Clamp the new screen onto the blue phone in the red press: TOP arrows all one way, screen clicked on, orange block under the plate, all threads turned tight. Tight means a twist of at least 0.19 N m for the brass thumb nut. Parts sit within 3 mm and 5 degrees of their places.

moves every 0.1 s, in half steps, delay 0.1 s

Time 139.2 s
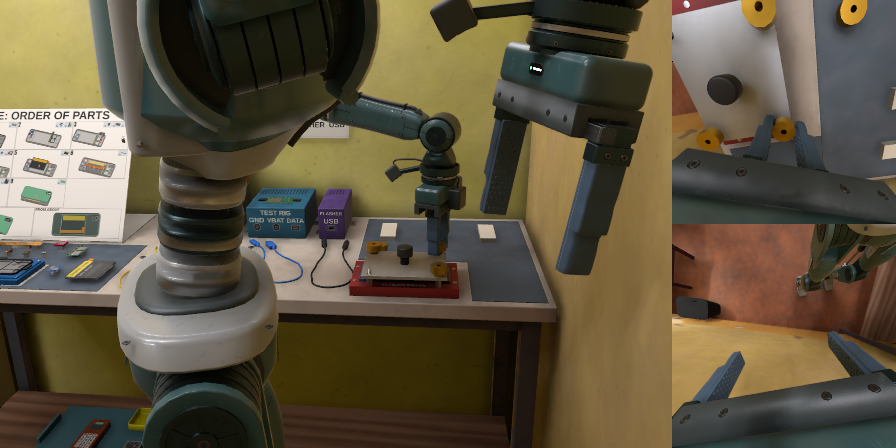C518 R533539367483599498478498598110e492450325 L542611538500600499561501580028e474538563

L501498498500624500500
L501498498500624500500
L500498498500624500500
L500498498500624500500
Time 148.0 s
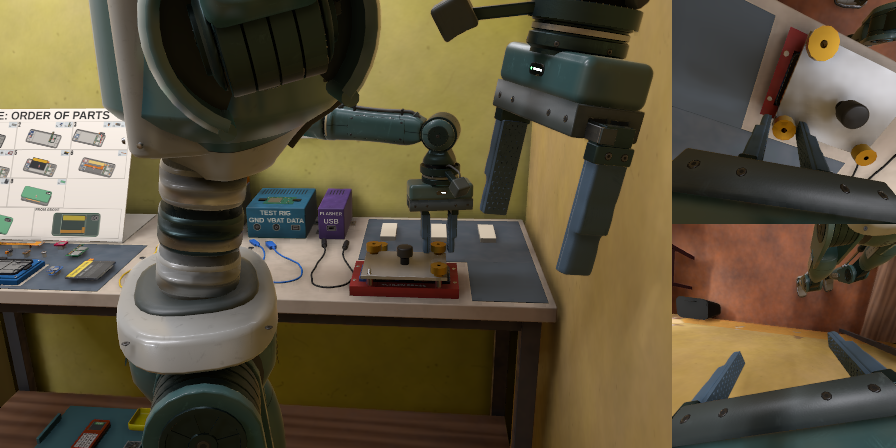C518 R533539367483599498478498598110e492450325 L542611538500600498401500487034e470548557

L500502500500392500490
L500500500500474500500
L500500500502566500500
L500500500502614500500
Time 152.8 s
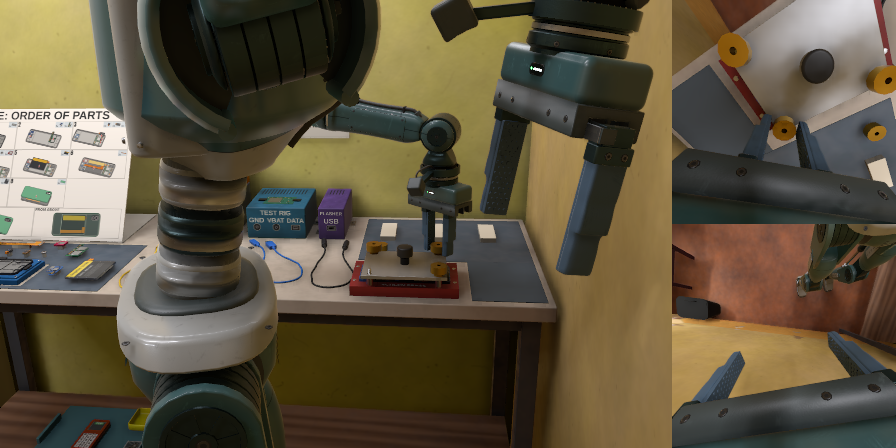C518 R533539367483599498478498598110e492450325 L542611538500600498427501569034e472543560

L500500498500378500500
L500500500500376500500
L500500500500392500490
L500500500500474500500
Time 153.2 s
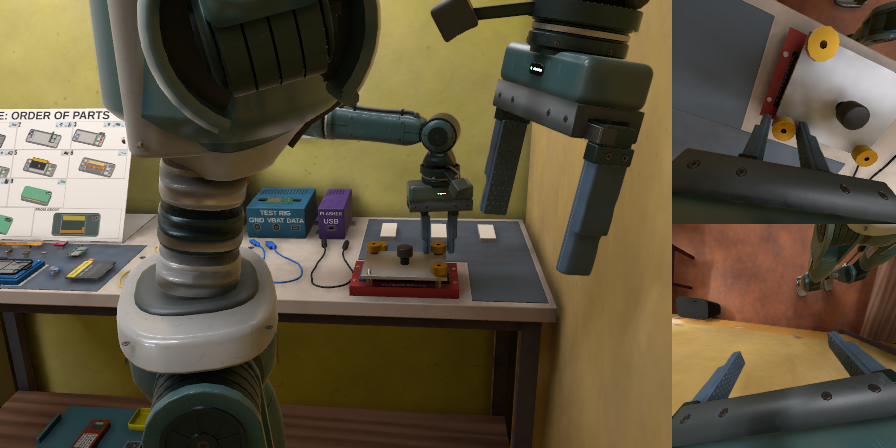C518 R533539367483599498478498598110e492450325 L542611538500600498401500487034e470548557

L500500500500566500500e508480515
L500500500500616500500
L500500500502624500500
L500500500500626500495
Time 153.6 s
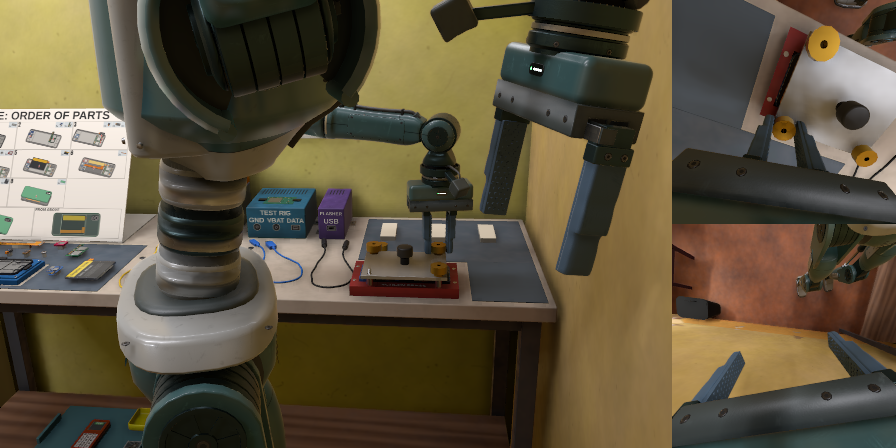C518 R533539367483599498478498598110e492450325 L542611538500600498400500509028e471546558

L500500500500624500500
L500500500500622500500
L500500500500622500500
L500500500500624500500
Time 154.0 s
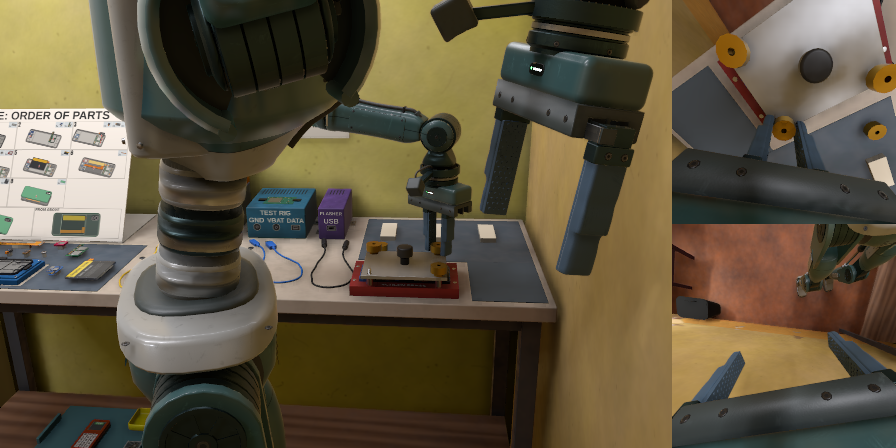C518 R533539367483599498478498598110e492450325 L542611538500600499446501584028e472542561

L500500500500624500500
L500500500500624500500
L500500500500624500500
L500500500500624500500
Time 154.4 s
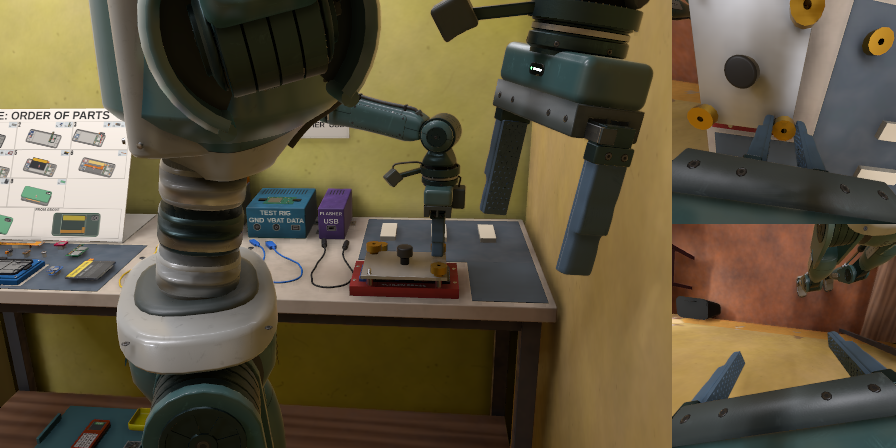C518 R533539367483599498478498598110e492450325 L542611537500600499542501591028e474538563

L500500500500624500500
L500500500500624500500
L500500500500624500500e508482506
L500500500500624500500
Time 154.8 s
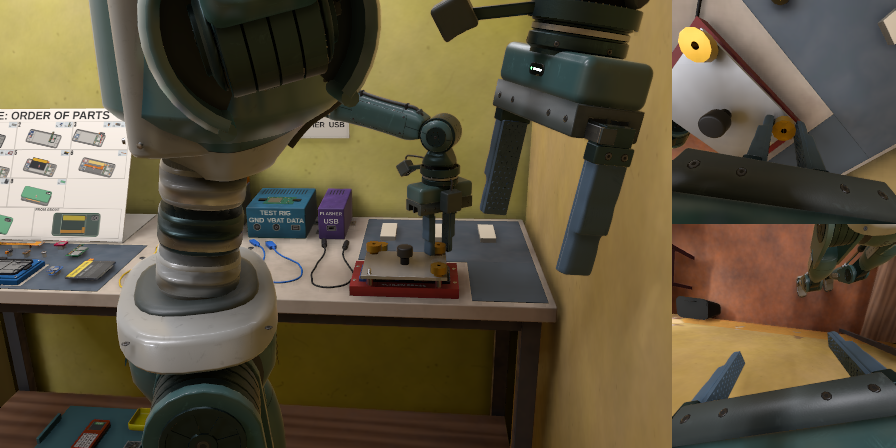C518 R533539367483599498478498598110e492450325 L542611537500600499594501535028e475536564

L500500500500624500500
L500500500500624500500
L500500500500624500500
L500500500500624500500
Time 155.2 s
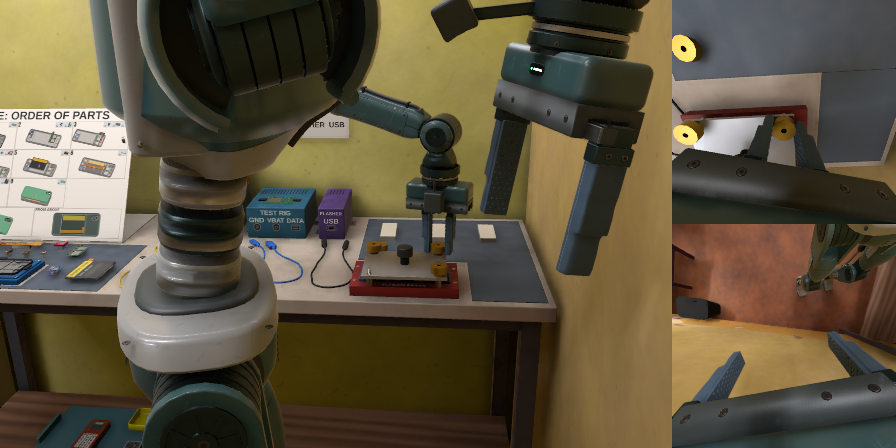C518 R533539367483599498478498598110e492450325 L542611537500600499586499449028e476533565

L500500500500616500500
L500500500500576500500
hold
hold
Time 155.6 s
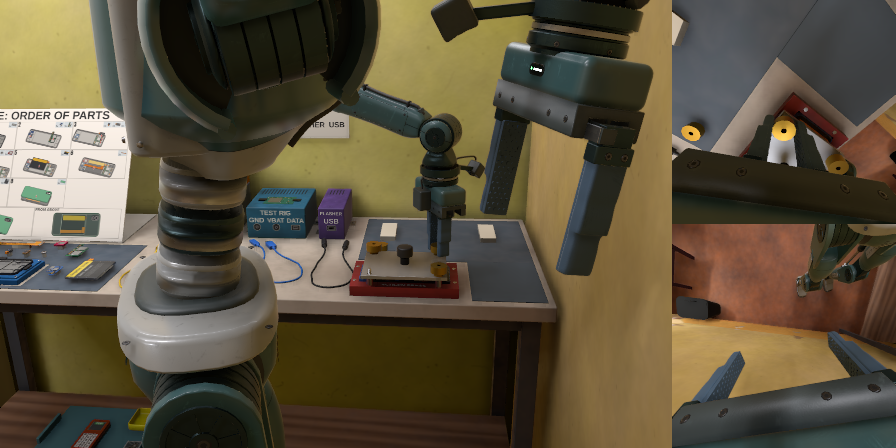C518 R533539367483599498478498598110e492450325 L542611537500600499527499404028e477531565

hold
L500500500500450500510
L500500500500400500506
L500500500500378500500
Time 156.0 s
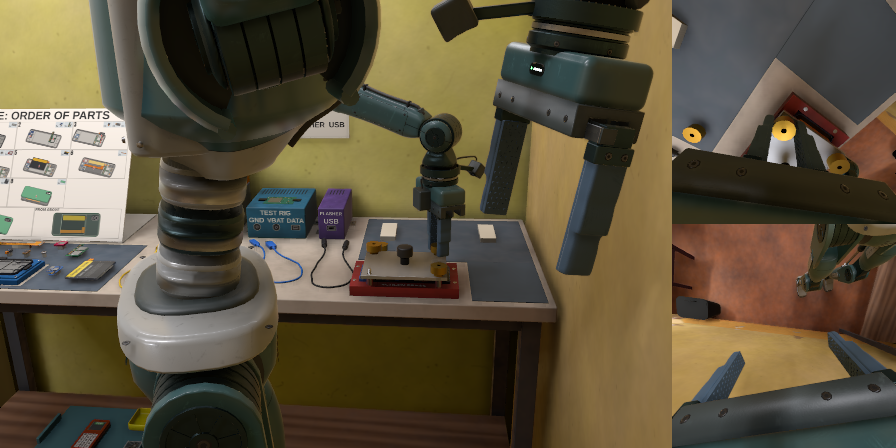C518 R533539367483599498478498598110e492450325 L542611537500600499537499407031e477531565

L500500500500378500500
L500500500500378500500e498506499
L500500500500376500500
L500500500500376500500
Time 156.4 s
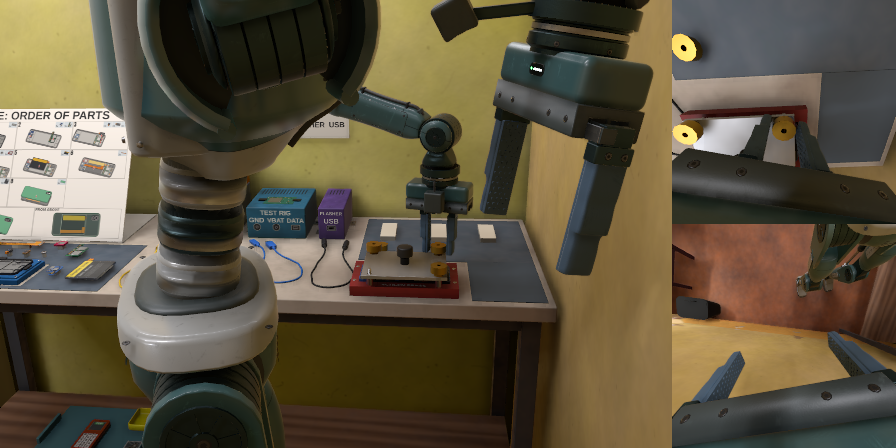C518 R533539367483599498478498598110e492450325 L542611537500600499598500480034e476534564

L500500498500376500500
L500500500500376500500
L500500500500376500500
L500500500500376500500
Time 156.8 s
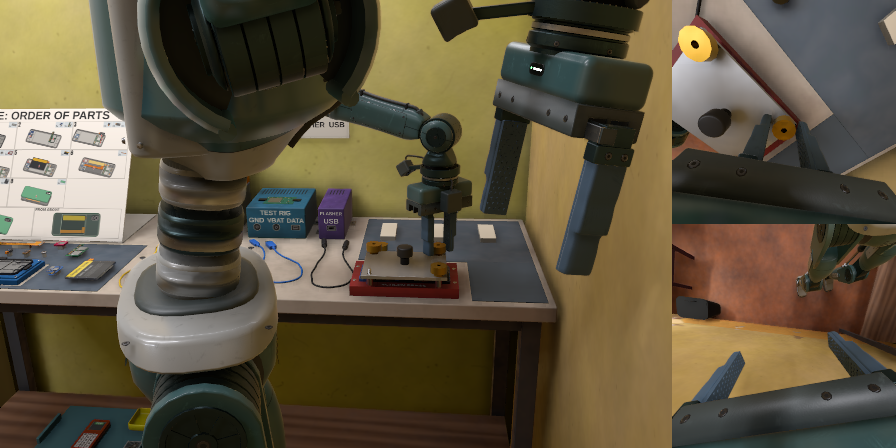C518 R533539367483599498478498598110e492450325 L542611537500600499576501565034e474537563

L500500500500376500500
L500500500500376500500
L500502500500378500500
L500500500500376500500
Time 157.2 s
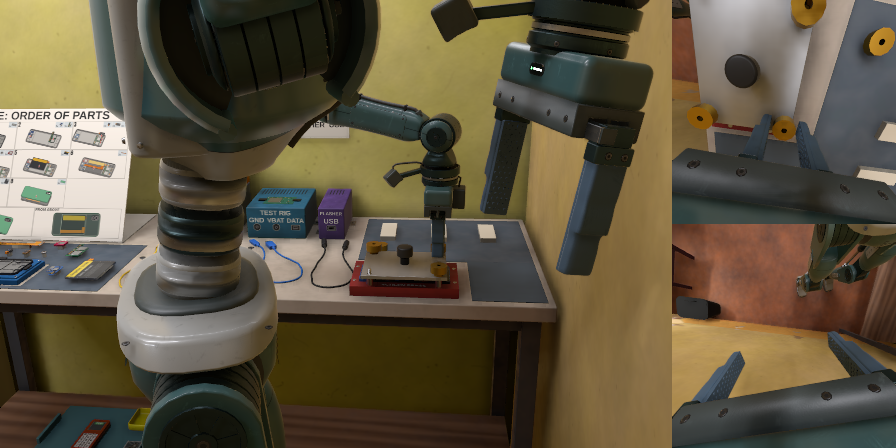C518 R533539367483599498478498598110e492450325 L542611537500600499509501600034e473539562

L500500500500376500500e494512493
L500500500500374500500
L500500500500376500500
L500500500500378500500
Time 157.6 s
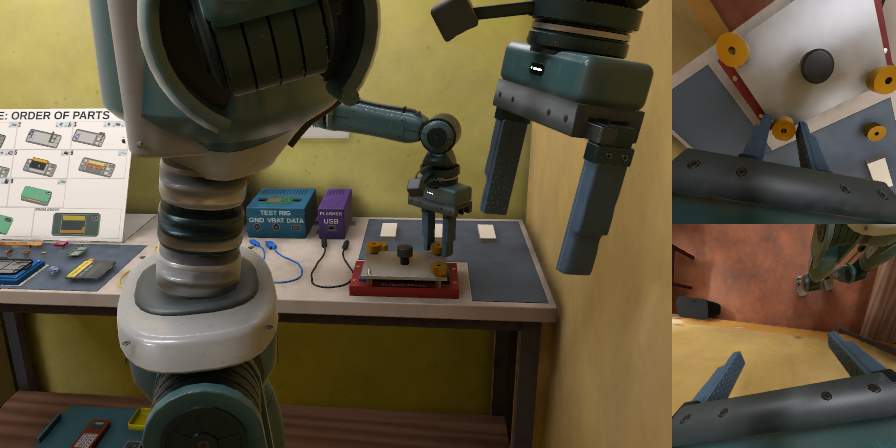C518 R533539367483599498478498598110e492450325 L542611538500600499427501569034e472542560

L500500500500376500500
L500500500500376500500
L500500498500392500488
L500500500500476500500
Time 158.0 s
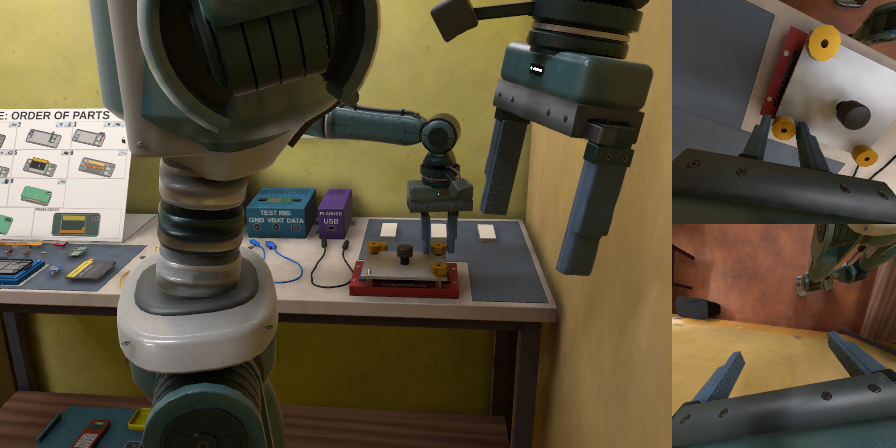C518 R533539367483599498478498598110e492450325 L542611538500600498401500487034e470548557

L500500500500566500500
L500500500500614500500
L500500500500624500500e509470520
L500500502500624500493
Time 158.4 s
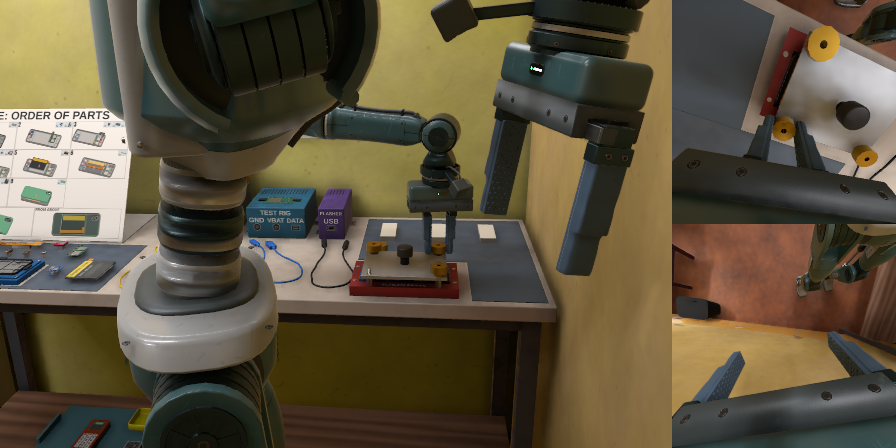C518 R533539367483599498478498598110e492450325 L542611538500600498400500510028e471546558

L500500502500624500504
L500500502500626500500
L500500500500622500500
L500500500500624500500
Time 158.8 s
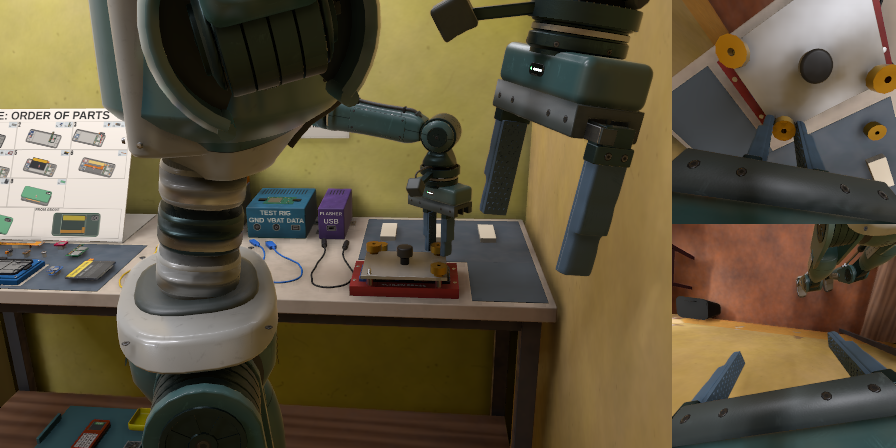C518 R533539367483599498478498598110e492450325 L542611537500600499446501584027e472541561

L500500500500624500500
L500500500500624500500
L500500500500624500500
L500502500500626500500
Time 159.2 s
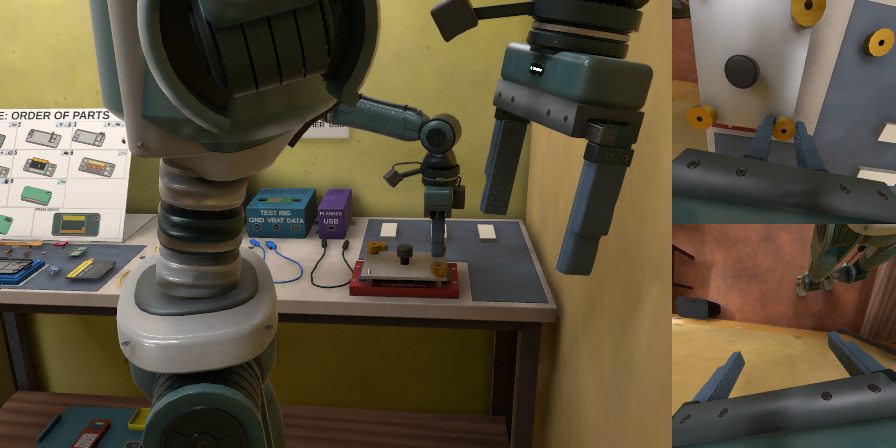C518 R533539367483599498478498598110e492450325 L542611538500600499530501595027e474538563

L500502500500626500500
L502500500500630500490
L500500500500630500494
L500500500500630500500
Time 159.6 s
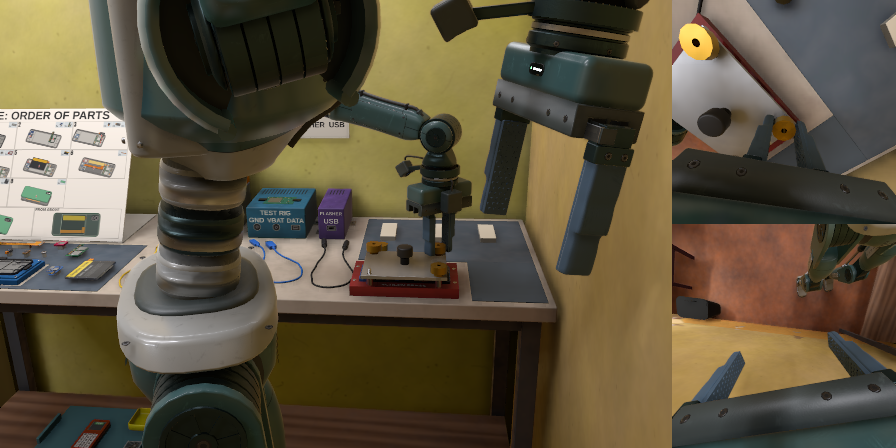C518 R533539367483599498478498598110e492450325 L542611537500600499593501538028e475535564

L500500502500628500492
L500500500500628500500
L500500500500628500500e508482506
L500500498500628500500
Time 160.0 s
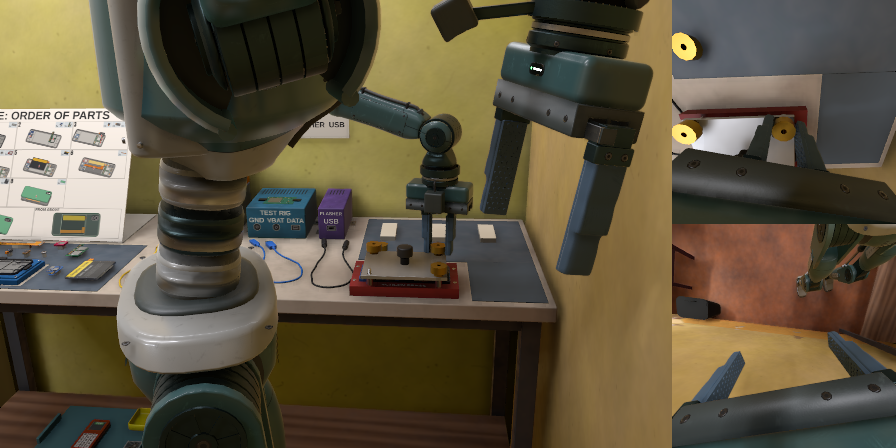C518 R533539367483599498478498598110e492450325 L543611538500600499587499451028e476533565

L500500498500620500504
L500500498500580500500
hold
L500500500500508500500
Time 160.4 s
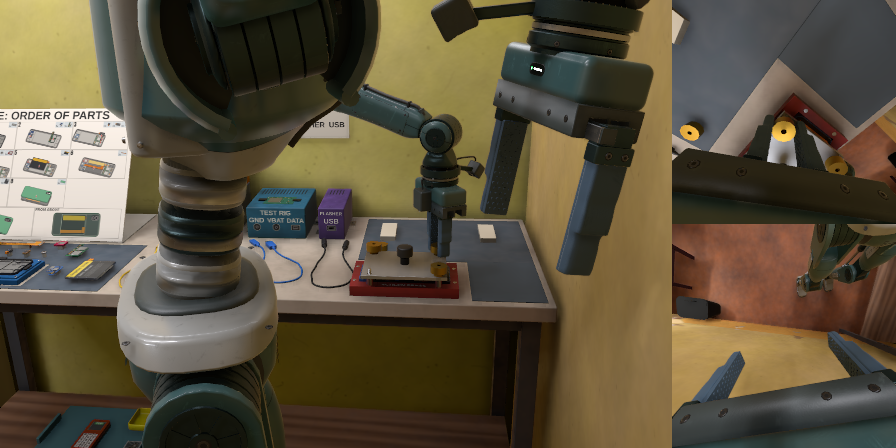C518 R533539367483599498478498598110e492450325 L542611537500600499529499404028e477531565

hold
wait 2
L500500500500504500510
L500500500500504500509
hold
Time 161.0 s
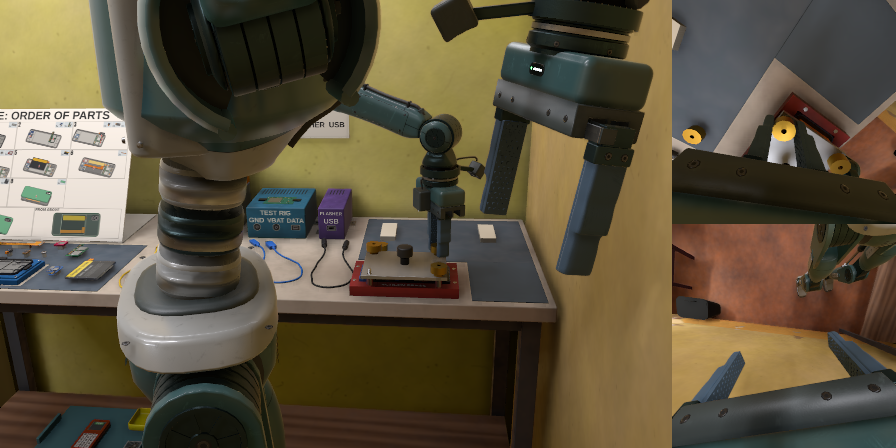C518 R533539367483599498478498598110e492450325 L542611537500600499527499404031e477531565

hold
hold
hold
L498486500500490500500
L497472503500474500500
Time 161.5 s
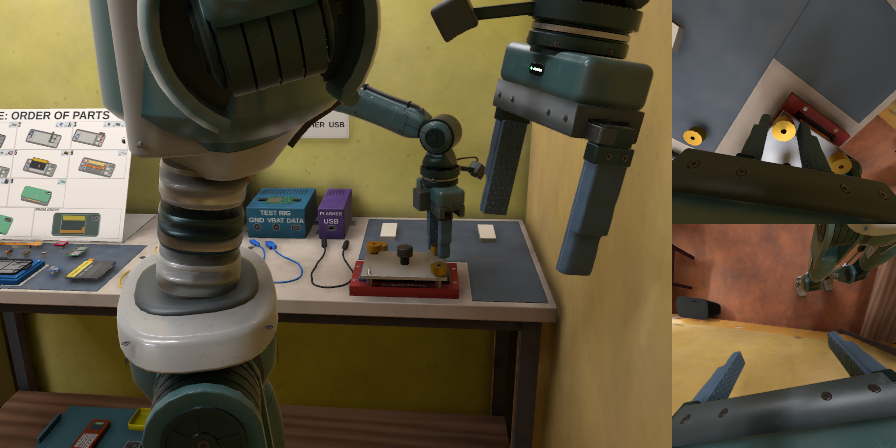C518 R533539367483599498478498598110e492450325 L542611537500600499526499403036e477530566

L492456510500448500500
L484448518500422500503
L471458534500404500500
L457476545500396500500
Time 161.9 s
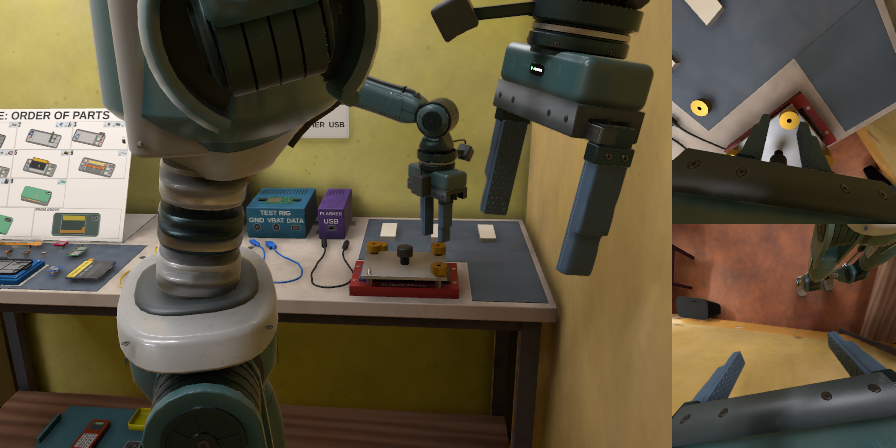C518 R533539367483599498478498598110e492450325 L541603539500600499558499418038e474527567

L448498556500392500500
L444516559498392500500
L445530561498394500500
L447540560500396500500
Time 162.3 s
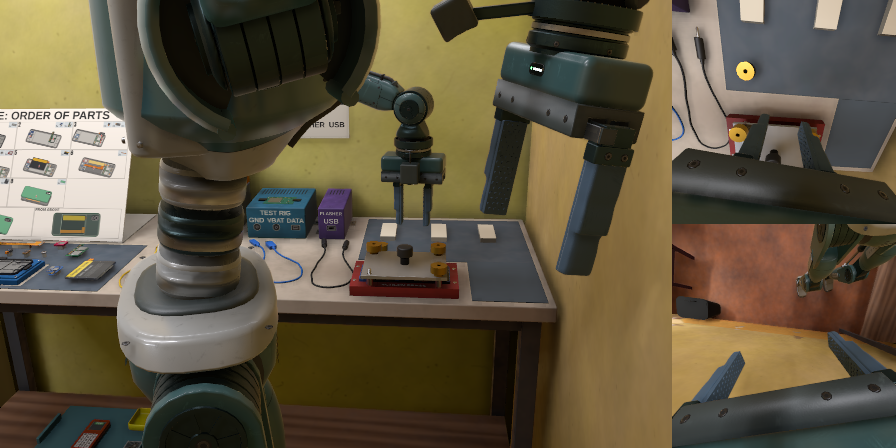C518 R533539367483599498478498598110e492450325 L531602550500600499598500481039e463519570

L451546555500396502500
L457546545500396500500
L471538532500408500500
L480530521500424500500
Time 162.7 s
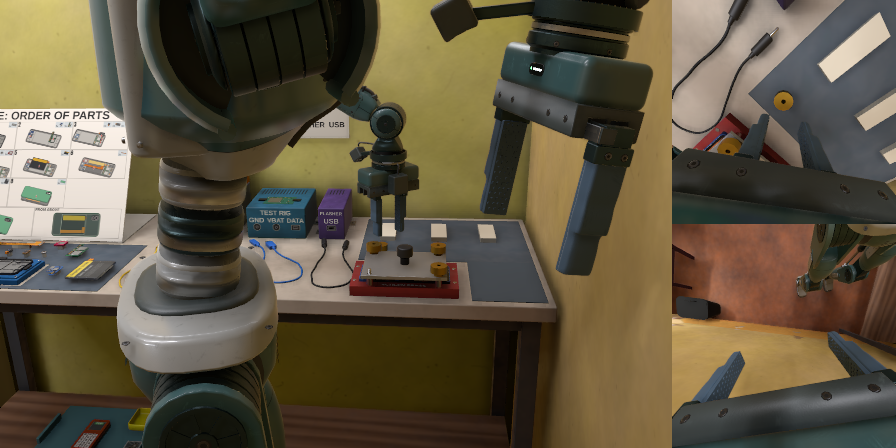C518 R533539367483599498478498598110e492450325 L521611562500600498584501554039e457515571

L492520510500446500500
L497510503500464500500
hold
L500500500
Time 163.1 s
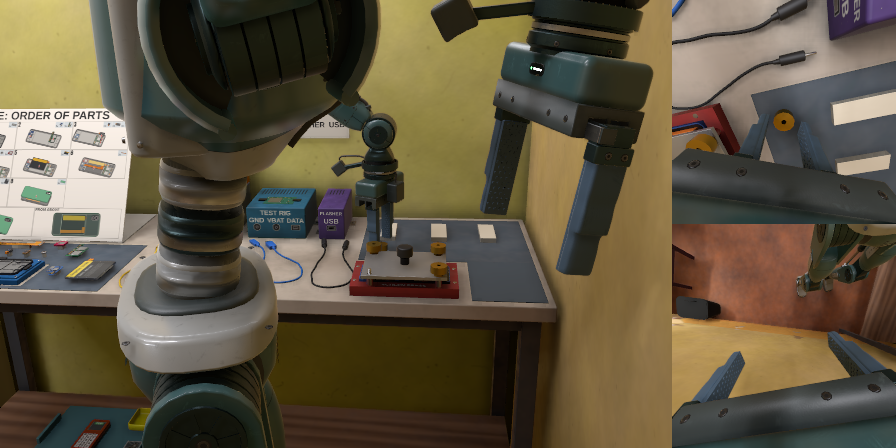C518 R533539367483599498478498598110e492450325 L518615564500600498554501584039e457516571

L500500500500500500500
hold
L500502500
L500506500
L500512500
L500518500
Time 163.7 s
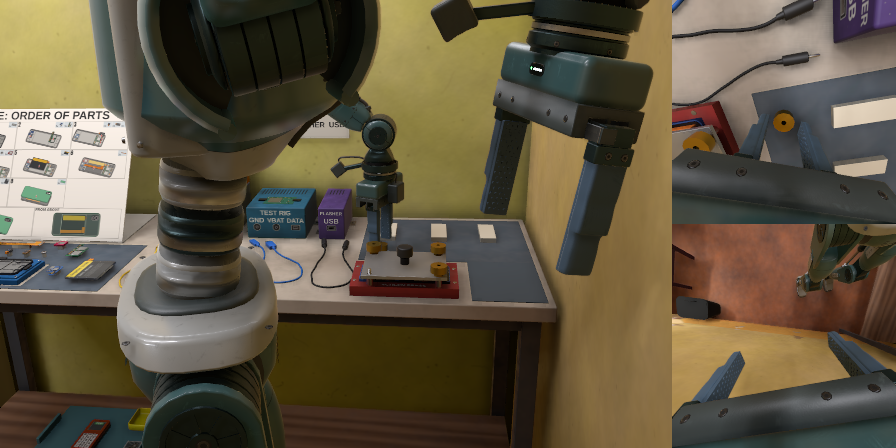C518 R533539367483599498478498598110e492450325 L518616564500600498552501585039e457517571

L500522500
L500520500
L500514500
hold
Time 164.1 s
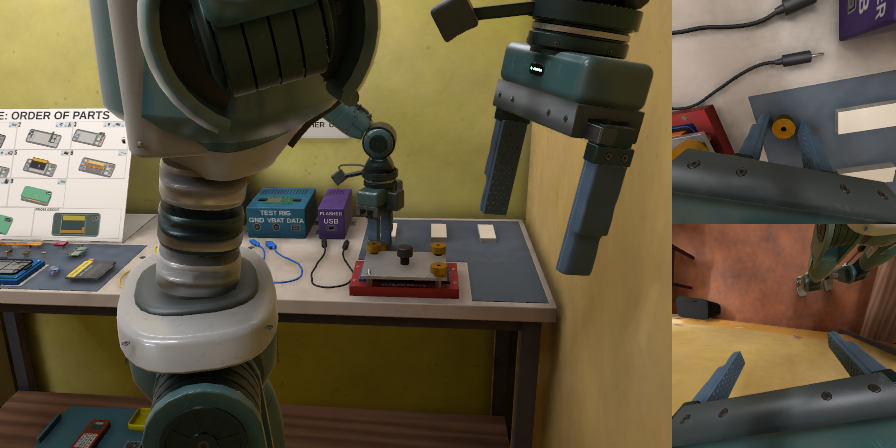C518 R533539367483599498478498598110e492450325 L518620564500600498552501585039e458519570

hold
L500500500500500502485
hold
hold
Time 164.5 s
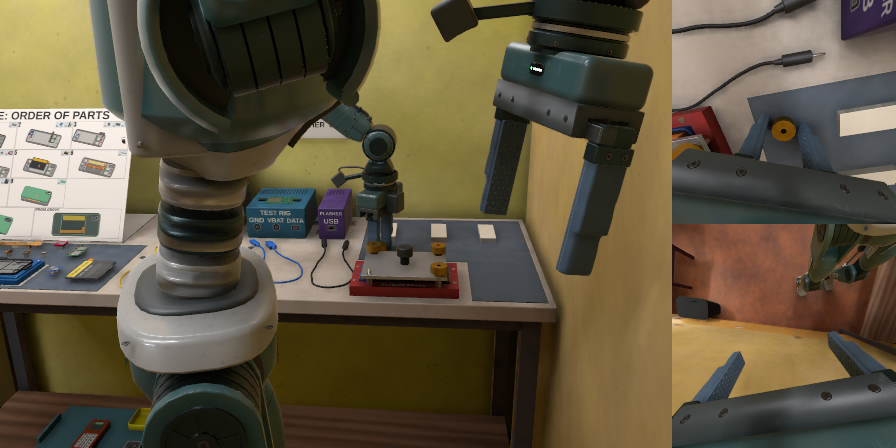C518 R533539367483599498478498598110e492450325 L518621564500600498552501585036e458520570

hold
hold
L500500500500500498496
hold
hold
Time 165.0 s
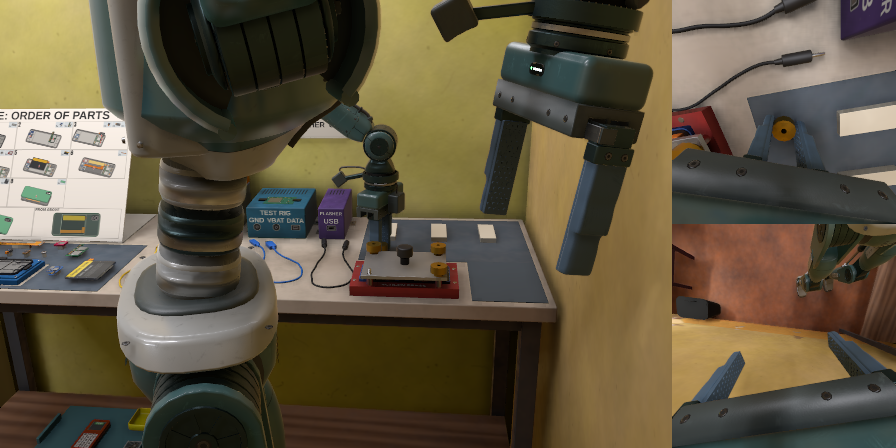C518 R533539367483599498478498598110e492450325 L518621564500600498552501585027e458520570

L500488498500488502500
L499472494500472502500
L498450484500444500500
L494434468500420500500
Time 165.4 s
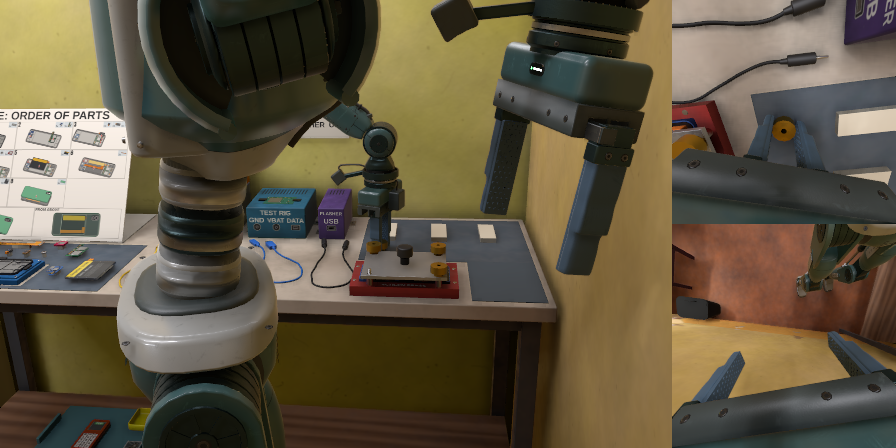C518 R533539367483599498478498598110e492450325 L518618564499600499544502590027e458518570

L491438445500404500500
L488450425500400500500
L487468413500398500500
L486480407500398500500
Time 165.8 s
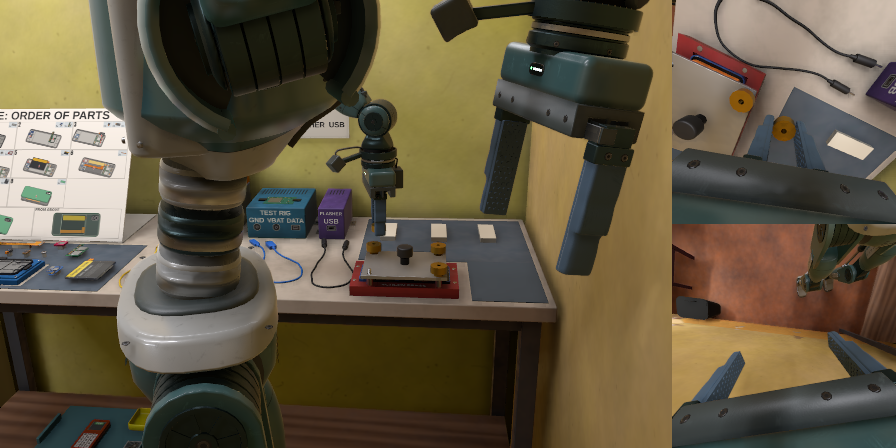C518 R533539367483599498478498598110e492450325 L516606553500600499482501598027e455511571

L485492403498400500500
L484500401498398500500
L485508405500394500500e521542495
L485514413500392500500e523546492
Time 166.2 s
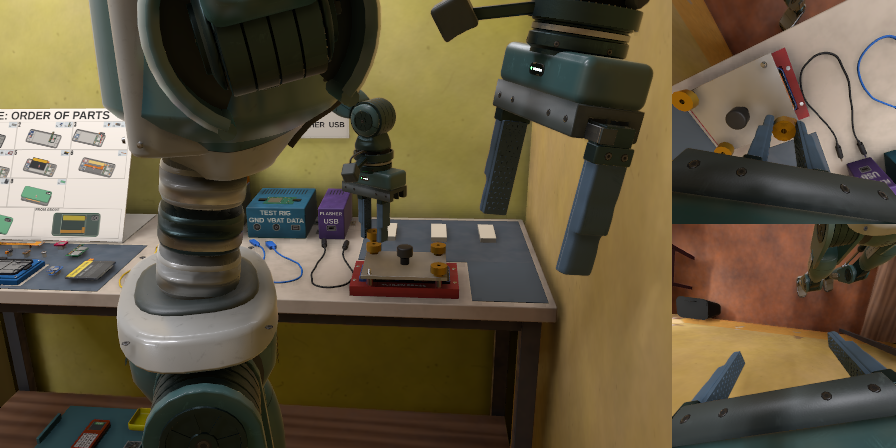C518 R533539367483599498478498598110e492450325 L513603533500600498421501562027e456515571

L490514432500398500500e516550488
L493512454498410500500e507540488
L496508474500430498500
L500504490500454498500
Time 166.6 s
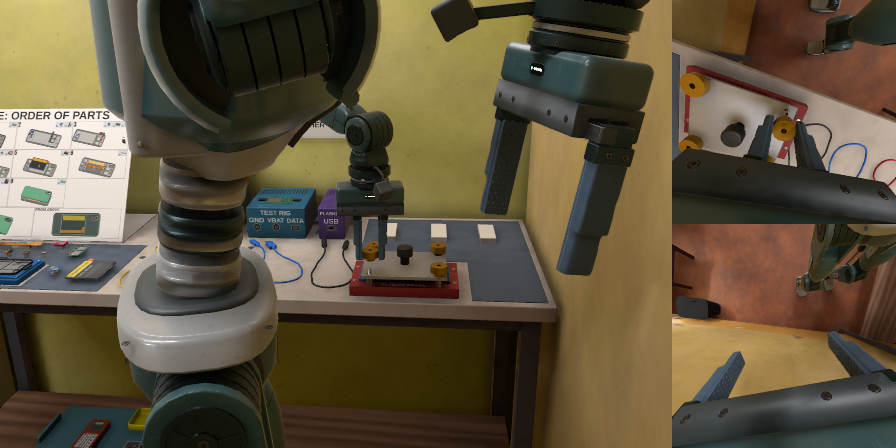C518 R533539367483599498478498598110e492450325 L510606519499600498400499494027e459525569

L499502496500476500500
L500502500500490500500
hold
hold
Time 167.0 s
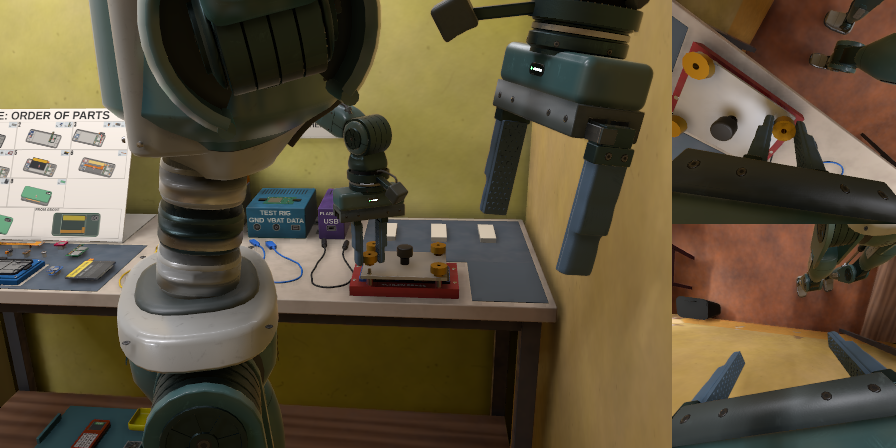C518 R533539367483599498478498598110e492450325 L510607518500600498404500472027e459526568

hold
L500504500
L500508500
L500510500
L500508500
